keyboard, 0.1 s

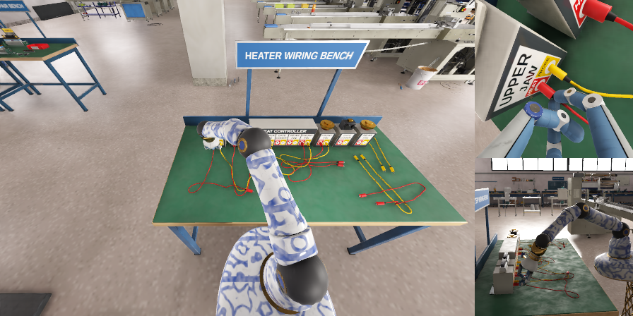R -137 665 681, 2 88 48, 0 48 -88, 15, tips 0 28 99, 6 5 143, -10 6 144. Base. Head 0 49. Camera 711, 0 75 66, 100 0 0

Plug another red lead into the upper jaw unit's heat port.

> x4 index 7 1 1 middle -8 1 2
